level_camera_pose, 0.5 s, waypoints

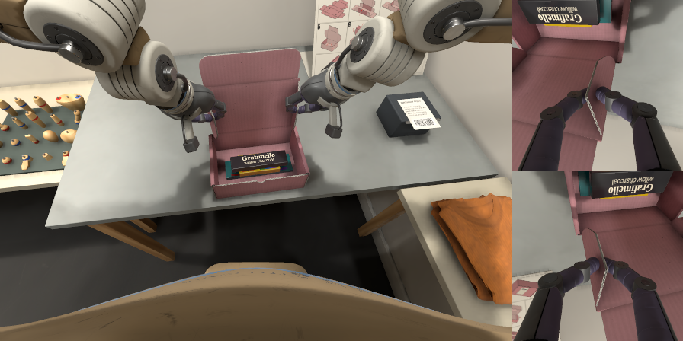R 95 377 374, -27 85 44, -96 -24 -13, 0, tips 0 -5 145, 0 9 147. L -100 377 351, 16 85 50, -96 24 -11, 0, tips 0 5 145, 0 -9 147. Base. Head 0 60. Camera 564, 0 87 50, 100 0 0
R524594344473585544404476487000t500500500i500500500 L475594338516585550404524489000t500500500i500500500 B500500500 E500500

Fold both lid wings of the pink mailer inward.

R529594344468585541407480469000t500512494i500480490 L470594337522586547402520508000t500488494i500521489 E500499
